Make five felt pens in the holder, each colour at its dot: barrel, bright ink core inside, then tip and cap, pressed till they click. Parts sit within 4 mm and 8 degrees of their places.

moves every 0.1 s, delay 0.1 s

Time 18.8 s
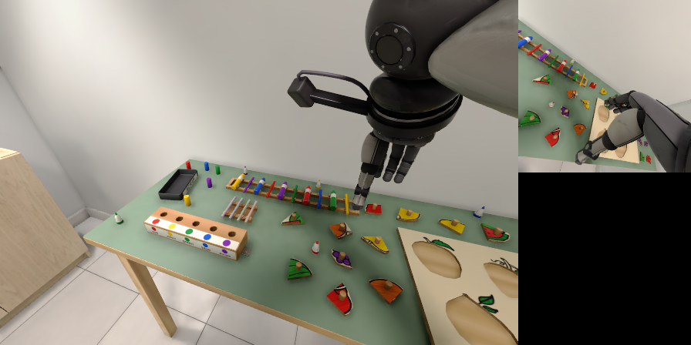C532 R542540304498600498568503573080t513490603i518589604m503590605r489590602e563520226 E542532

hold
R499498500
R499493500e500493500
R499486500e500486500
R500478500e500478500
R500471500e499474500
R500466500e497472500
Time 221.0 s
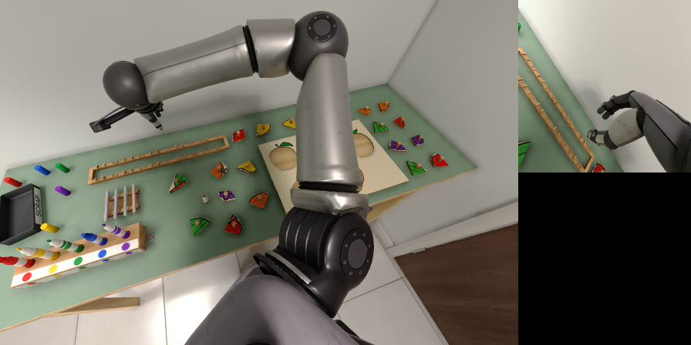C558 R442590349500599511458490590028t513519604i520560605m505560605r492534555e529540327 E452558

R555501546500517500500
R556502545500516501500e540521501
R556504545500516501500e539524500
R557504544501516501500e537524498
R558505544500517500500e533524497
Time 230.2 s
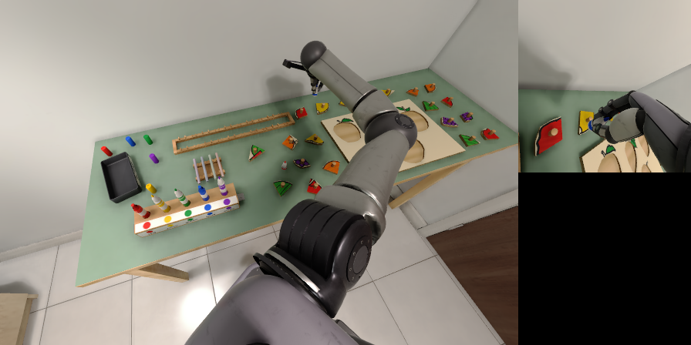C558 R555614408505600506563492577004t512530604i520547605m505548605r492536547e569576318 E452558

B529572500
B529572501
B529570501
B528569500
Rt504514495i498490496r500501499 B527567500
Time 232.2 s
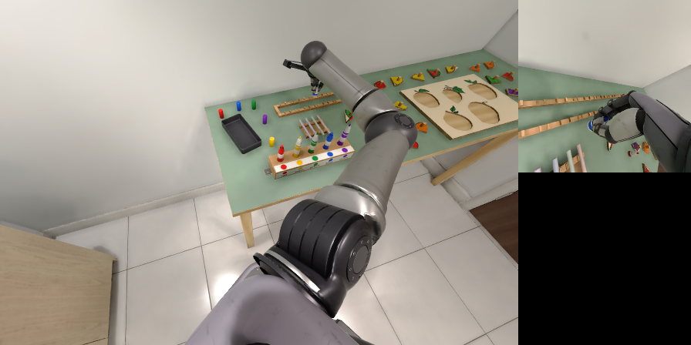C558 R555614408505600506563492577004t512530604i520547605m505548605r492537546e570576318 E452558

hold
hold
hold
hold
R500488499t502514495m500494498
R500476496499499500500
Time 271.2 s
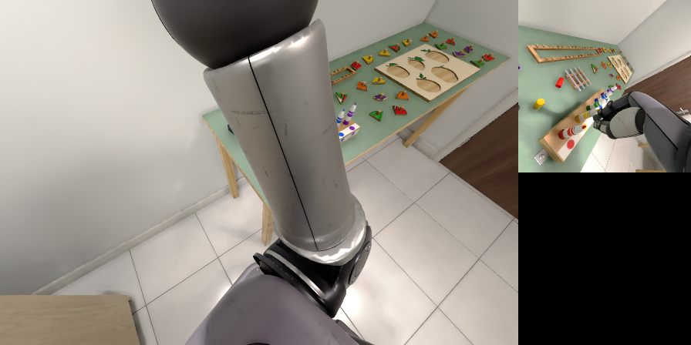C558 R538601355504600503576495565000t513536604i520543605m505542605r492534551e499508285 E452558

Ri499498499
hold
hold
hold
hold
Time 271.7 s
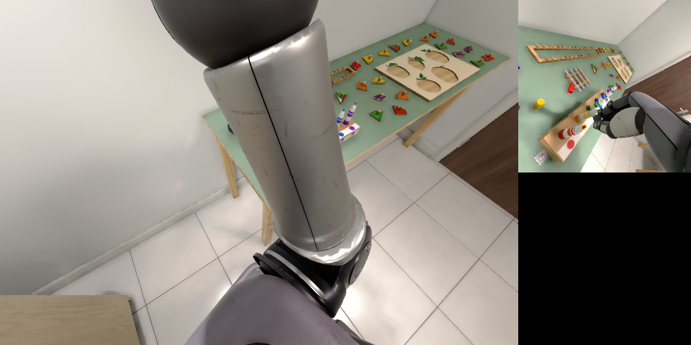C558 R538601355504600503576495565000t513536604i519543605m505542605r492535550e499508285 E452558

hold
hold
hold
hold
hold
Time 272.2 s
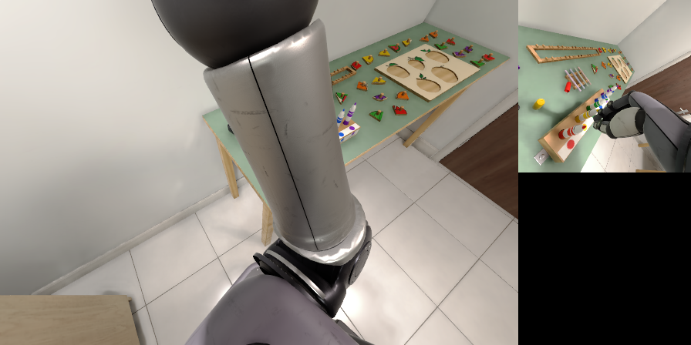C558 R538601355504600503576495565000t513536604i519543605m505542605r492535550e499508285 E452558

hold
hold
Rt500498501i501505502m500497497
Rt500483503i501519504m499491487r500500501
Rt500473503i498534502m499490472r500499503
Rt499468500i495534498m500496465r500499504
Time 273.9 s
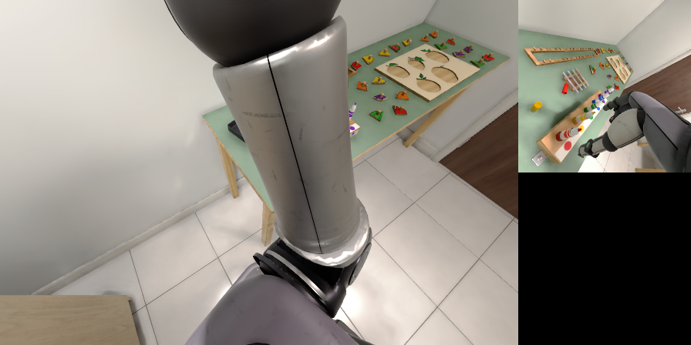C558 R538595357504600503580495560042t513500605i512574606m505536563r492534555e503507285 E452558

R512503550498539502500t500512500i500489500
R513515554498541502500t500512500i500488500e506538572
R514525554498540501500t500510500i500495500e509549575
R513534550499538501500t500508500i500495500
R512541545499534501500t500501499i500494499m500500499
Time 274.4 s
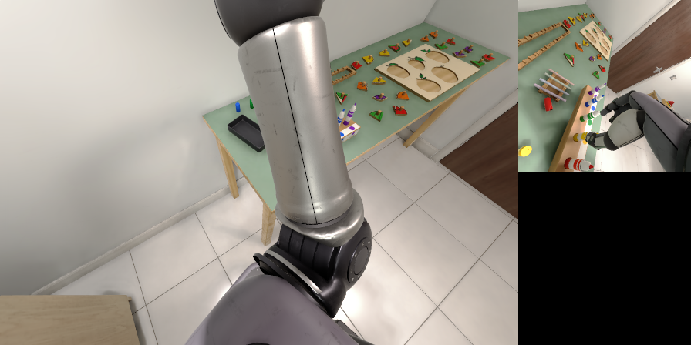C558 R543599376502600497599499511020t512516605i513562605m505536563r492534555e506522311 E452558

R510549537500530501500t500501500i500497500
R508553530500524501500t500503499i500497499
R506556520500519501500t501510498i501492498m500501498r500500498
R504553513500513501500t500501500i500499500m500501500r499500500
R502544506501508500500t500505499i500495499m500500499r500500499
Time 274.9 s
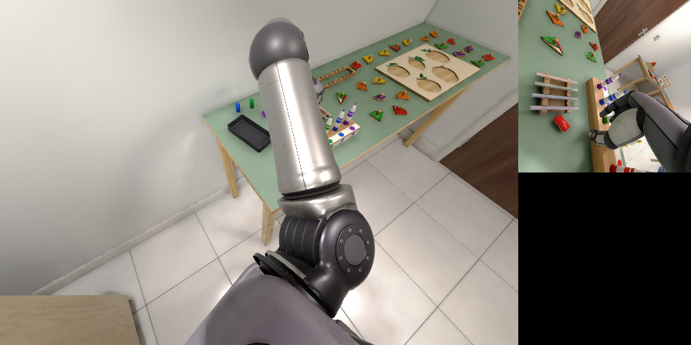C558 R547619390499600496596499473009t513523603i513554604m505537561r492534554e512548329 E452558

R501531503t499496501i499505501m500500502r500500501
R500517500501501500500t500497501
hold
R500502499
hold
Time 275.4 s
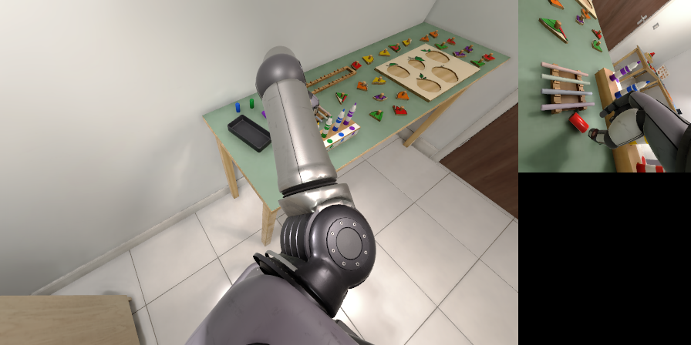C558 R547630391499600496595500468015t513520604i512559605m505537563r492534555e513555331 E452558

hold
hold
R501506502500499500500
R502514505t500501500
R502521505500498500500i500499500
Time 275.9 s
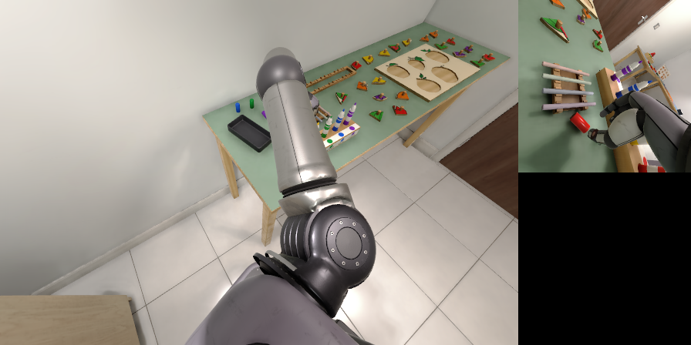C558 R548632392499600496595500469015t513520605i512559605m505537563r492534555e513557332 E452558

R501522504
R500520501
R500517499
R500511499
hold
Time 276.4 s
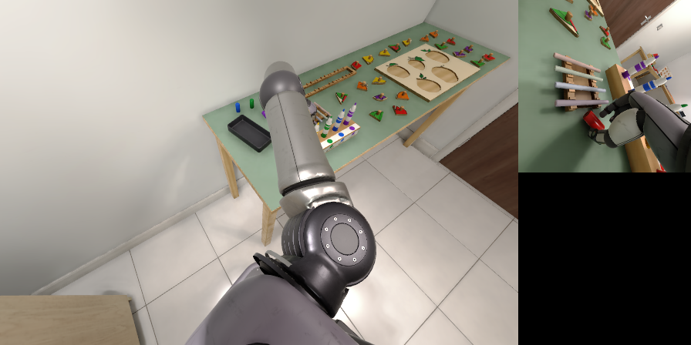C558 R548640393499600496596500470014t513521604i513558605m505537563r492534555e514564333 E452558

hold
Rt500504500i500497500
Rt500505500i500496500
Rt500505500i500496500
Rt500504500i500496500
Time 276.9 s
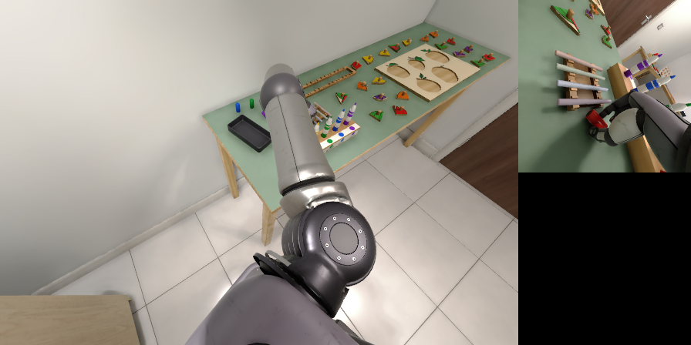C558 R548641393499600496596500470008t513525605i513555605m505537563r492534555e514565333 E452558

Rt499504500i500496500
Rt499500500i500498500
Rt500504499i500497499m500500499
Rt501507498i501494498m500500497r500500498
hold
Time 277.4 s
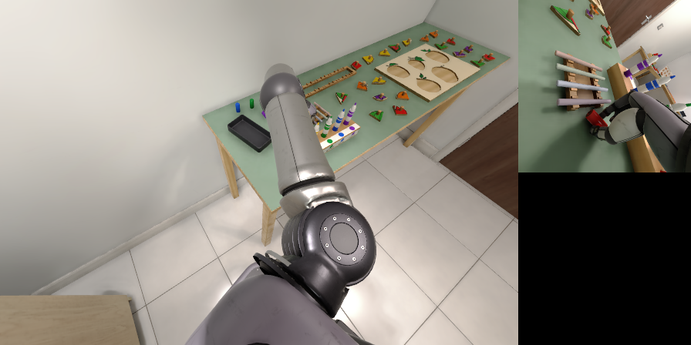C558 R548641393499600496596500470006t512526605i513553605m505537561r492534555e514564333 E452558

Rt501508498i501493498m500500497r500500497
Rm500500497
Rr500500498
Rm500500497r500500498
hold
Rm500500498r500500498
R500493499
R500482499
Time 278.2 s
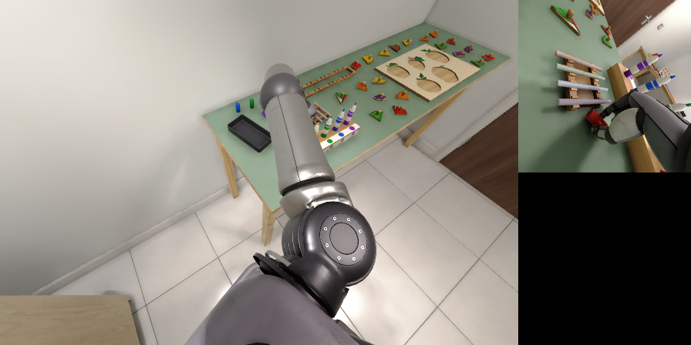C558 R548641393499600496596500470005t513527605i513553605m505537556r492534550e514564333 E452558

R499467498499499500500m500501499r500501499
R499453496496497500500
R499445494491493500500
R500441491485488501500
R500444488480484501500
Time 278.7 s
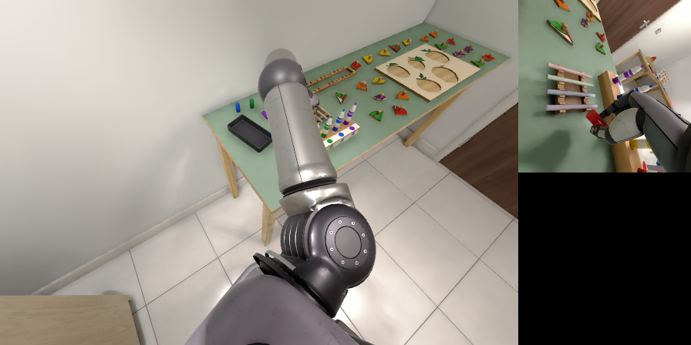C558 R548626392499600491597499475006t513527605i513553605m505538554r492535549e514553331 E452558

R499451486477481501500
R499459484475480501500
R498465484474479502500
R498469483474480503500
R498472483474480503500
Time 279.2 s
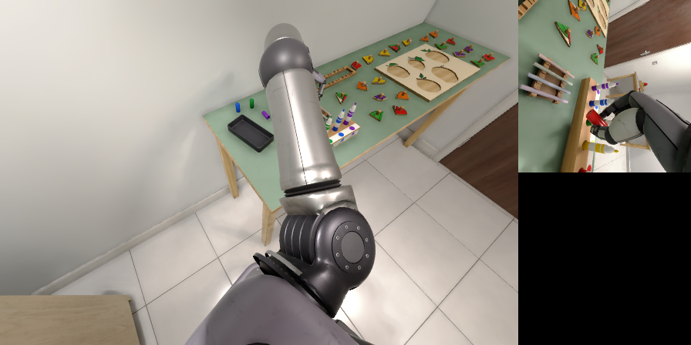C558 R548607386504591459600497502006t513527605i513553605m505538554r492535549e514547329 E452558

R498475482474480504500
R498478482473480504500e502492497
R498481482473480504500
R499482483473480504500
R498484483473481504500
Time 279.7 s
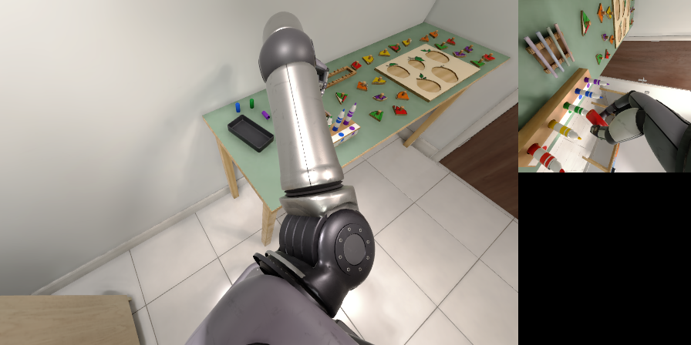C558 R547598378515571431595509529006t513527605i513553605m505538554r492535549e514543328 E452558

R498486483472481504500
R498489483472482505500
R498491484472482505500
R498491484472482505500
R498492484472482505500
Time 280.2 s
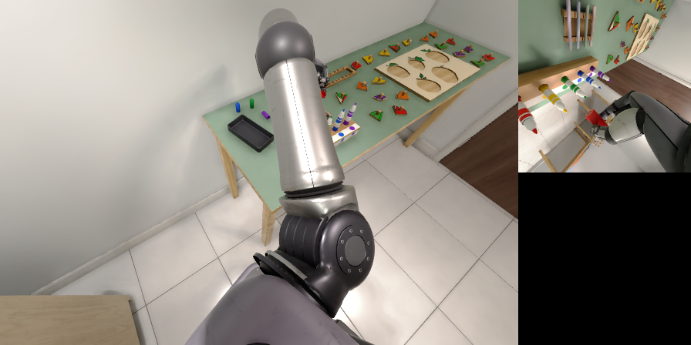C558 R547592371532542415584530546006t513527605i513553605m505538554r492535549e512541326 E452558

R498493484472483505500
R498494485472483505500
R498495486472483505500
R498495486472483505500
R498495486471484505500
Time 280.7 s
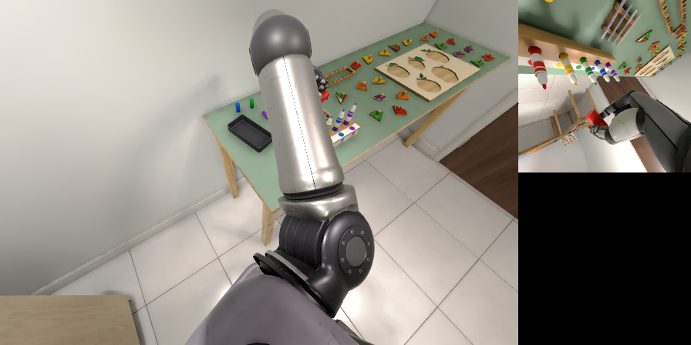C558 R547589366551511415569554548006t513527605i513553605m505538554r492535549e510538324 E452558

R498496486471484504500
R498497487471484504500e499494496
R498497487471484504500
R498498488471485504500
R498498488471485503500
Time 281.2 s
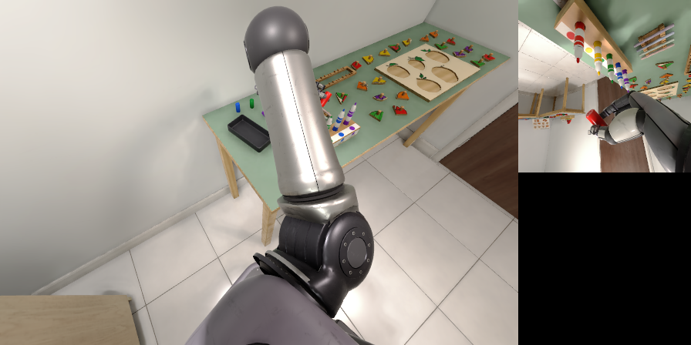C558 R547586361569482430555576535006t513527605i513553605m505538554r492535549e509535322 E452558

R498499489471485503500
R498499490470485503500
R498500490470486503500
R498500490470486502500t502508498r500501499
R497500490470486502500
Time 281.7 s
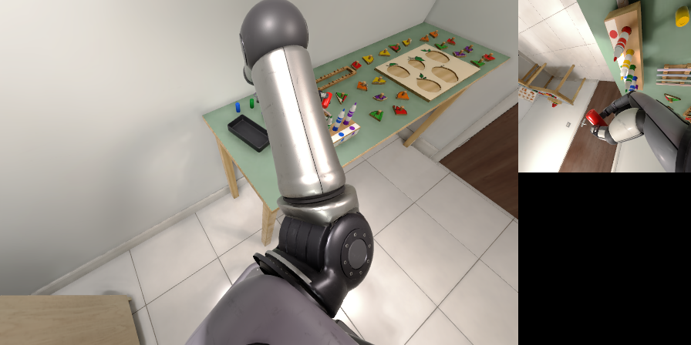C558 R547586358583462458546588511006t513527605i513553605m505538554r492535549e507532320 E452558

R497500491470486501500e501494496
R497500492470486501500
R497501492470486500500
R497502492470486500500
R496502492470486499500
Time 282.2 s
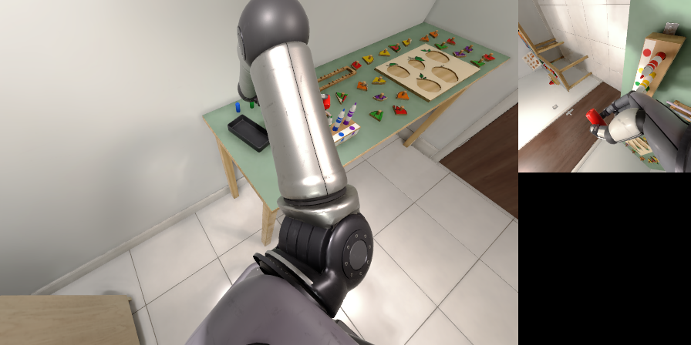C558 R546586356588453494545587482005t514527605i513553605m505538554r492536548e507530319 E452558

R496502493470486498500
R496502494470487498500
R496503494470487497500e501496497
R495504494470487497500
R495504494470487496500
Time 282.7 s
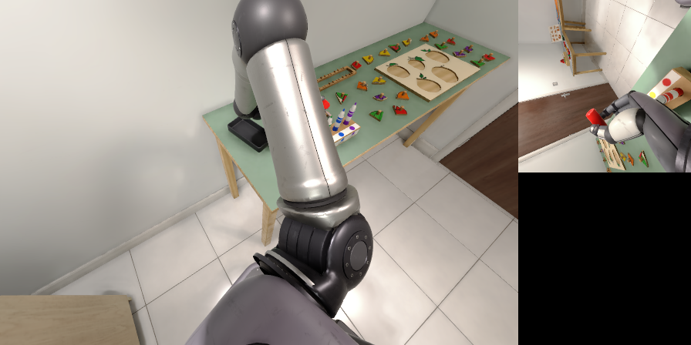C558 R544587355585457531553573457005t514527605i513553605m505538554r492536548e506528317 E452558

R495505494470486495500
R495506494470486494500
R494507495470486494500
R494509495470487493500e498499499
R494510495471487492500t500507498e498500500
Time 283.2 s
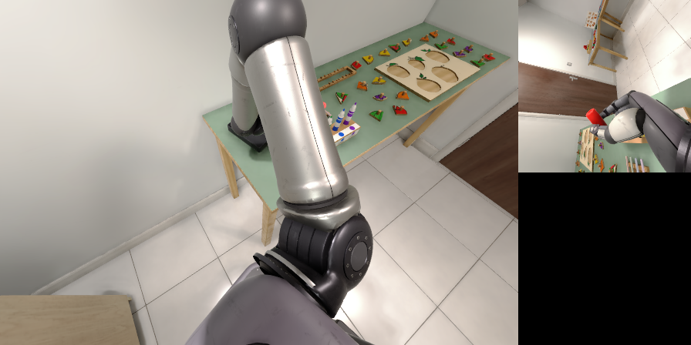C558 R542590355573471562567547443005t514527605i513553605m505538554r492536548e505527315 E452558

R494512496471487491500e497502501
R493514496471486491500e495503501
R493516497472486490500e493506502
R493520497474487490500e491509504
R495522497479489492500e491514507
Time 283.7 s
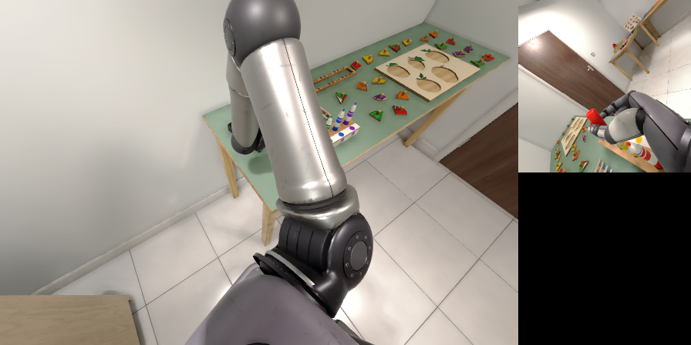C558 R539597354557493582582514445005t514527605i513553605m505538554r492536548e503529316 E452558

R496524498486493494500e491517509
R498519498
R499512499
hold
hold
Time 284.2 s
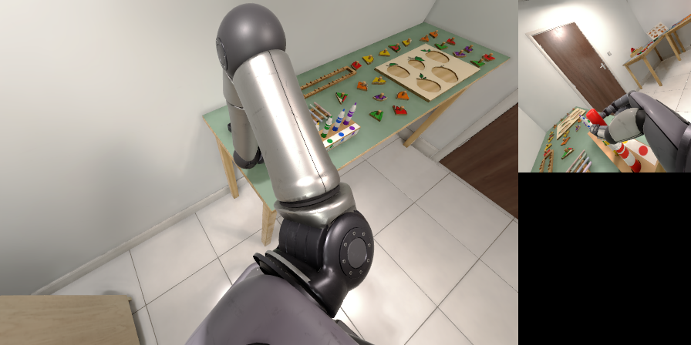C558 R537605354550503587587500450005t514527605i513553605m505538554r492536548e500534319 E452558

hold
R500500499
R499501499499500498500
R499504499498500496500t499507498
R498505499
R499506500499500497500
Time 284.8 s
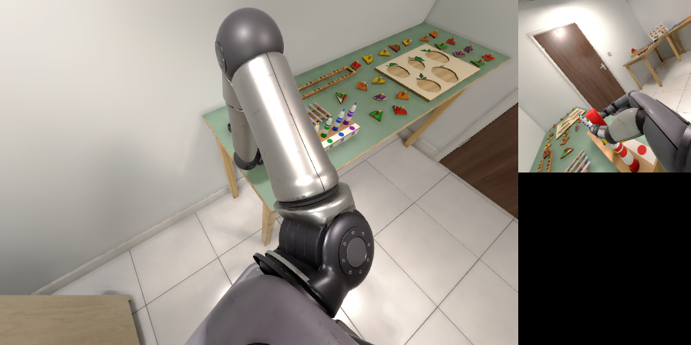C558 R537606354550503587587497450005t513527605i513553605m505538554r492536548e499536320 E452558

R499506500
R500506500
R500507499
R500507499
R500507499
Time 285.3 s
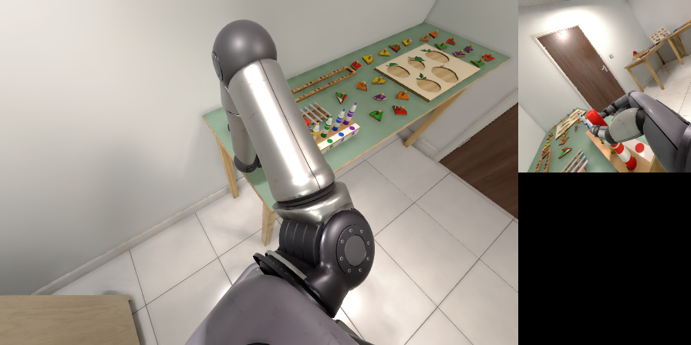C558 R537609354550502587587495450005t512527604i513553605m505538554r492536548e497539321 E452558

R500507499
R499507499
R499507499
R499507499
R500506499
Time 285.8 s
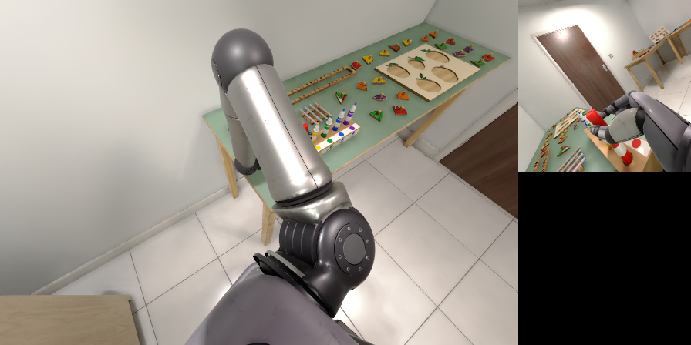C558 R537612354550502587587495450005t512527604i513553605m505538554r492536548e496542322 E452558

R500504499
hold
hold
hold
Rt501508498
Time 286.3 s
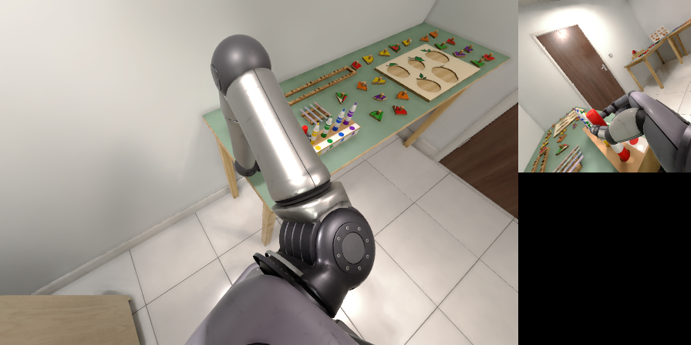C558 R537613354550502587587495450005t513527605i513553605m505538554r492536548e496543322 E452558

hold
R500500499
R499500499
hold
hold
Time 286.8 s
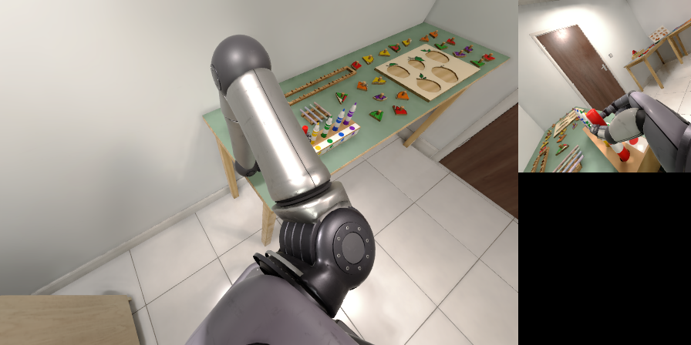C558 R537614354550502587587495450005t513527605i513553605m505538554r492536548e496544322 E452558

hold
Rt500506498i501495499
Rt500502500i500498500
Rt500499500i500501500
Rt500498500i500502500
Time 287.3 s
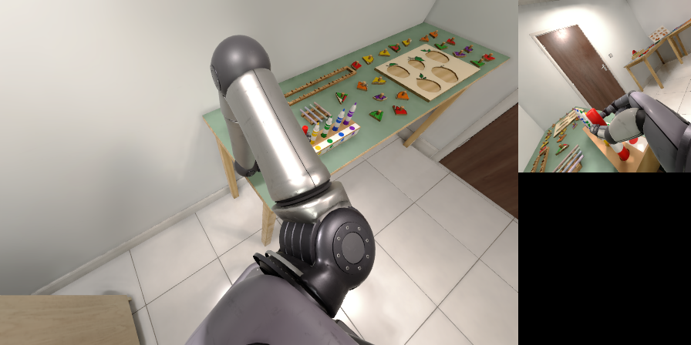C558 R537614354550503587587495450007t514526605i513554605m505538554r492536548e496544322 E452558

Rt500497500i500503500
Rt500496500i500504500
Rt500495500i500502500m500500501r500499502
Rm500500502r500499504
Rt499498500m500500505r500498505
